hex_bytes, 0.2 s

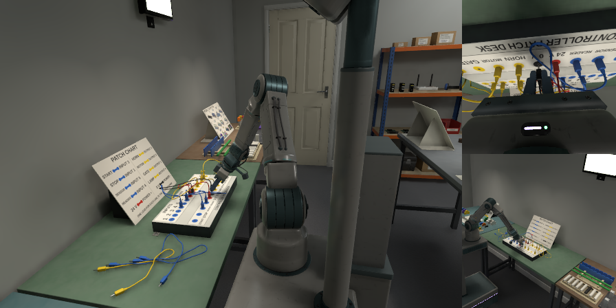R -107 553 1157, -56 81 14, -23 0 -97, 11. Base. Camera 639, -1 32 95, 100 5 0

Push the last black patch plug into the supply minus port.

827800837800800800FFF800800800
